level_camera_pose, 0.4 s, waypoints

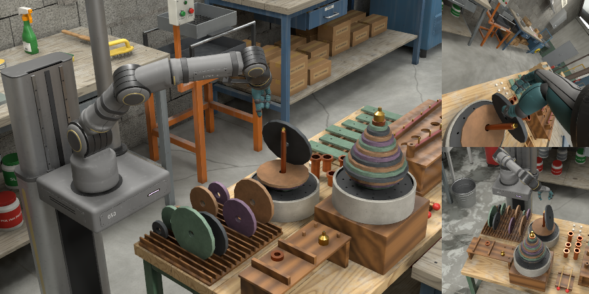R 84 795 1714, 3 100 3, 31 -4 95, 38, tips 12 14 105, 18 64 106, 4 65 105. Base. Camera 1089, -2 47 88, 100 4 0
R521699678503600503531496595038t500500500i500500500m500500500 B500500500

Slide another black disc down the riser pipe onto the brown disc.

R527696675529595513557472577038t499500500m500500501
